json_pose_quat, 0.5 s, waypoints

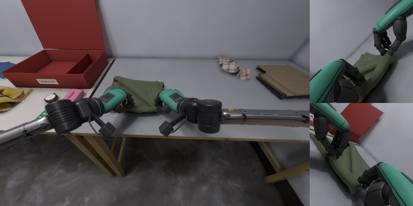R 541 -25 37, 36 21 -91, 79 45 42, 0, tips 15 48 120, 24 60 126, 5 59 126, -13 51 122, -28 53 109. L 537 104 42, 37 -21 -90, -78 45 -43, 0, tips 14 -50 119, 22 -60 126, 5 -58 126, -13 -50 122, -27 -52 110. Base. Head 0 27. Camera 227 0 382, 71 0 -71, 0 -100 0
{"right": {"position": [0.541, -0.025, 0.037], "rotation": [0.103, 0.491, 0.845, 0.186], "gripper": 0.000, "thumb": [0.015, 0.048, 0.120], "index": [0.024, 0.060, 0.126], "middle": [0.005, 0.059, 0.126], "ring": [-0.013, 0.051, 0.122], "little": [-0.028, 0.053, 0.109]}, "left": {"position": [0.537, 0.104, 0.042], "rotation": [0.111, -0.488, 0.845, -0.189], "gripper": 0.000, "thumb": [0.014, -0.050, 0.119], "index": [0.022, -0.060, 0.126], "middle": [0.005, -0.058, 0.126], "ring": [-0.013, -0.050, 0.122], "little": [-0.027, -0.052, 0.110]}, "base": [0.000, 0.000, 0.000], "head": [-0.001, 0.472]}

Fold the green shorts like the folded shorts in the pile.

{"right": {"position": [0.534, -0.025, 0.030], "thumb": [0.021, 0.077, 0.101], "index": [0.019, 0.034, 0.114], "middle": [0.005, 0.043, 0.119]}, "left": {"position": [0.531, 0.105, 0.034], "rotation": [0.114, -0.487, 0.845, -0.191], "thumb": [0.021, -0.078, 0.102], "index": [0.020, -0.032, 0.113], "middle": [0.005, -0.044, 0.119], "ring": [-0.013, -0.051, 0.121]}}
